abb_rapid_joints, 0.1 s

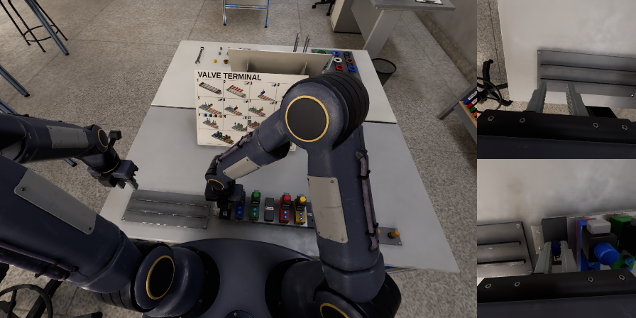R joints -43 56 4 111 -33 33 77, 303 77 44, -1 0 -100, -1 -100 0, 13. L joints -3 10 -37 123 -18 39 -21, 302 384 133, -1 0 -100, -1 -100 0, 32. Torso joints 556. Base. Head 6 57. Camera 42 9 737, 55 5 -84, 10 -100 0
T_ROB_R: MoveAbsJ [-42.8,55.9,4.1,110.8,-32.7,32.9,76.7], vmax, fine, tool0;
T_ROB_R: g_MoveTo 13.1;
T_ROB_L: MoveAbsJ [-2.6,10.1,-36.8,123.2,-17.6,38.9,-20.8], vmax, fine, tool0;
T_ROB_L: g_MoveTo 31.9;
Set_torso [556.1];
Set_base [0.0,0.0,0.0];
Set_head [5.6,56.7];

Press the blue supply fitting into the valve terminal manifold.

T_ROB_R: MoveAbsJ [-42.9,56.9,3.7,110.6,-33.0,32.1,76.9], vmax, fine, tool0;
T_ROB_R: g_MoveTo 0.0;
T_ROB_L: MoveAbsJ [-2.5,10.2,-36.8,123.1,-17.4,39.0,-20.9], vmax, fine, tool0;
